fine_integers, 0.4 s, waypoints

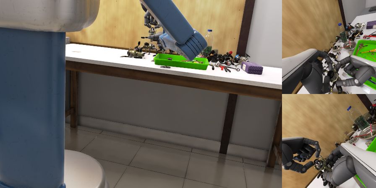R 901 -222 893, 51 85 -11, 85 -52 -9, 23, tips 21 43 176, 33 87 178, 9 88 177, -15 61 79, -31 59 72. L 916 -210 951, -13 -5 -99, -88 47 9, 1, tips 11 -49 155, 39 -79 157, 9 -64 107, -14 -58 95, -30 -56 85. Camera -987 -665 1040, 93 24 -28, 27 -96 8
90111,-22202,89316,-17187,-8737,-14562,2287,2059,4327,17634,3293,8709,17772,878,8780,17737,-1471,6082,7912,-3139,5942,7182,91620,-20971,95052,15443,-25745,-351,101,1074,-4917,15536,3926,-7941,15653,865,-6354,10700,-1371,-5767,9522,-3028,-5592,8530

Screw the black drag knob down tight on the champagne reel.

90094,-22225,89292,-17176,-8748,-14582,767,2646,7737,16431,2969,6530,16895,867,7463,17210,-1506,6130,7874,-3040,5873,7214,91609,-21004,95076,15442,-25747,-344,1217,2574,-4180,15505,2471,-8726,15699,849,-6281,10636,-1372,-5771,9540,-3003,-5594,8533
